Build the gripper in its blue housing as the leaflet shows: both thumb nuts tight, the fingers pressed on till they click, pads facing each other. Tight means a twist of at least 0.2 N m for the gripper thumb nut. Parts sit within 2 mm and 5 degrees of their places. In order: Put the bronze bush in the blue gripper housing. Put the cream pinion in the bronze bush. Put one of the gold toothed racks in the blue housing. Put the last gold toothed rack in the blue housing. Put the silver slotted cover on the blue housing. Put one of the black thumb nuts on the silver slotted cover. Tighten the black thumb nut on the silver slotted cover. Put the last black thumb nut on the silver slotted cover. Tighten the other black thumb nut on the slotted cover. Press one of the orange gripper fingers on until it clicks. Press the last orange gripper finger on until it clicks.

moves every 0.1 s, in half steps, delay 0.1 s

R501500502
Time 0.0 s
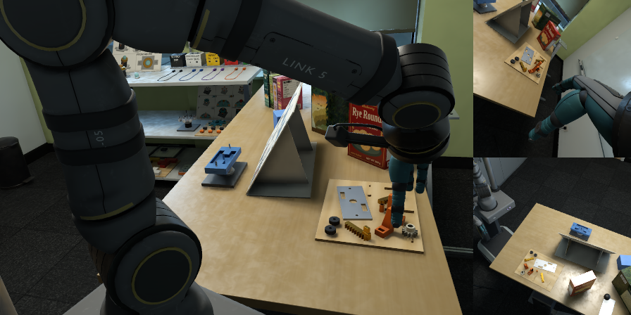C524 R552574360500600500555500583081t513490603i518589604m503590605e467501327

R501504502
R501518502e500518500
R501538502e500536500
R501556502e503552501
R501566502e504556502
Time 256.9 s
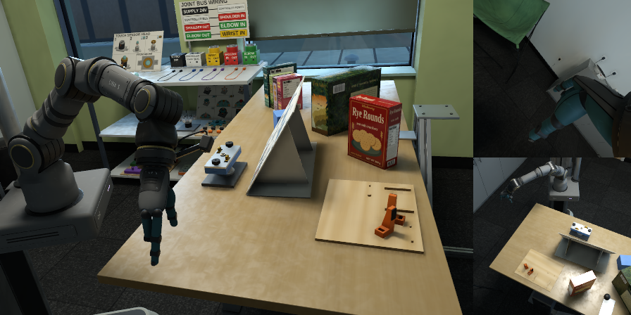C524 R467591372500600500488500401060t512490603i513589604m505537563e410542455

B513432582
B512435579
B511439573
B510445566
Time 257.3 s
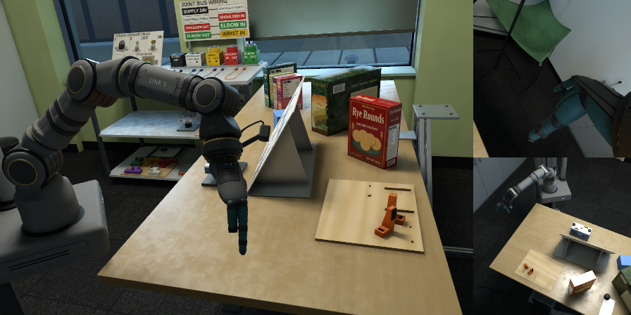C524 R496591375500600500511500401060t512490603i513589604m505537563e422542443

B508452558
B507459550
B505467540
B503476529
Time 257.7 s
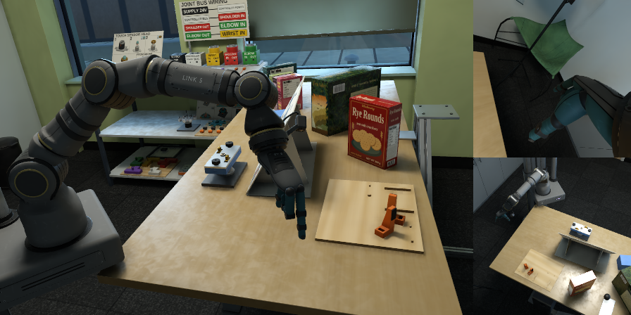C524 R516591382500600500527500404060t512490603i513589604m505537563e432542436

B502486517
B501493508
B502492509
B504484520
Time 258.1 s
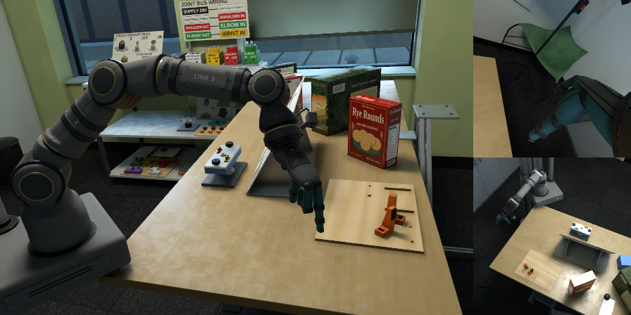C524 R521591384500600500531500405060t512490603i513589604m505537563e436542434

B507473533
B510463546
B512454557
B515446566
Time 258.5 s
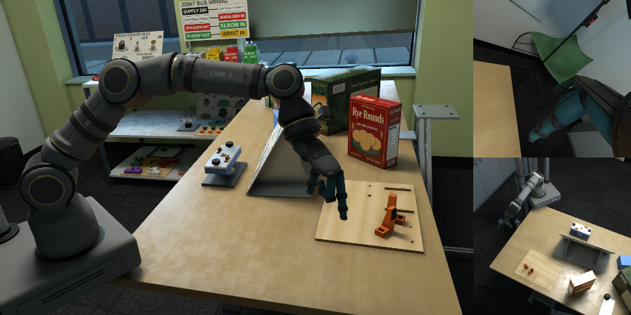C524 R533591392500600500541500409060t512490603i513589604m505537563e443542433

B517441573
B519437578
B520435581
B520435581
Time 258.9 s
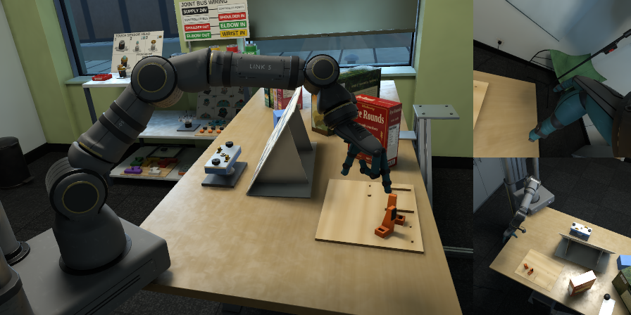C524 R556591410500600500559500419060t512490603i513589604m505537563e458542432

B519437579
B517441574
B515446567
B513453558
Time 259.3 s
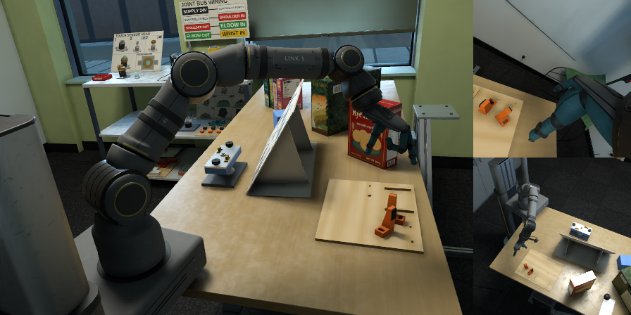C524 R575591434499600500575500434060t512490603i513589604m505537563e475542434

B511461548
B508471536
B504482523
hold
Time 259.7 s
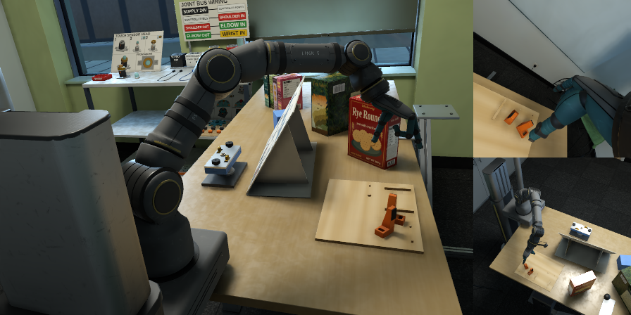C524 R584592450499600500583500444060t512490603i513589604m505537563e485542437

hold
hold
hold
R500502500t501502501
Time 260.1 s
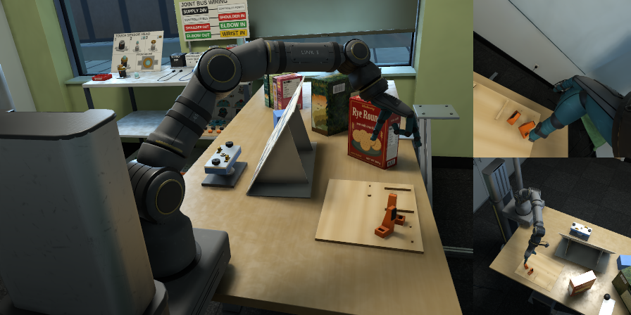C524 R584591451500600500583500445060t512490603i513589604m505537563e486542438

R500510500t500510501i499495501
R500526500t500515501i499489501
R501554502t500511501i500488501
R501582502t500508500i500487500
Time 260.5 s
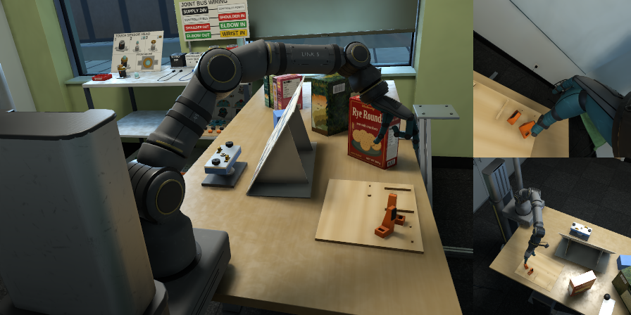C524 R584594451500600500583500445046t512500605i512580605m505537563e486542438

R501606502i500488500
R500618500t500502498i500488500
R500612500t500506499i500495500
R500596500t500510500i500495500
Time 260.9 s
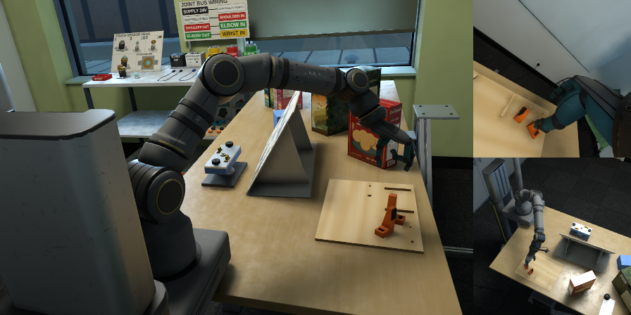C524 R584612451499600500583500445031t513507605i513565605m505537563e488546442

R500570500t500501500i500499500
R500548500t500505500i501490499m500500499
R500526500t500501500i500498500m499500500
Rt500504500
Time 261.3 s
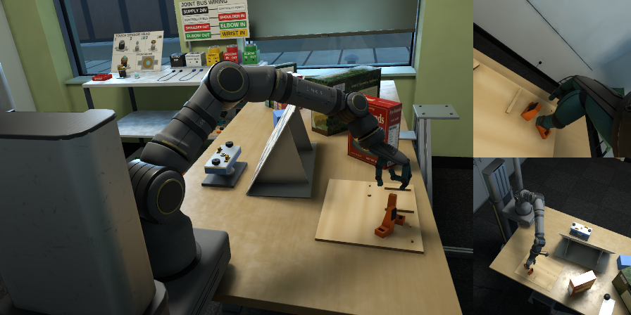C524 R584621451500600500583500445023t513512605i513560605m505537562e489549443

Rt500504500i500499500
Rt501513498i501488498m500500498
Rt500502500i500499500m501500500
Ri500504500
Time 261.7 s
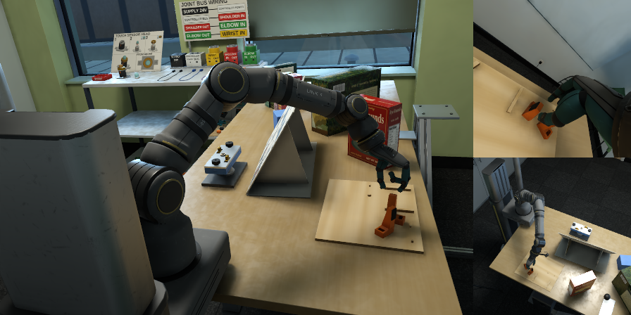C524 R584622451500600500583500445013t513520604i513554605m505537561e489550444

Ri499508501m500500501
hold
hold
R502506499
R503514498502502499500
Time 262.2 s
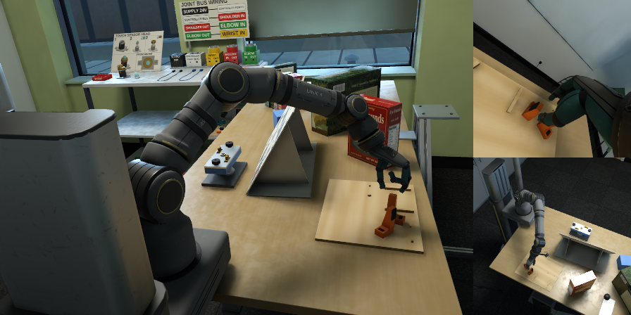C524 R584622451500600500583500445020t513517605i513562605m505537562e489550444

R505528497
R505536497502504499500
R503540498
R502538499
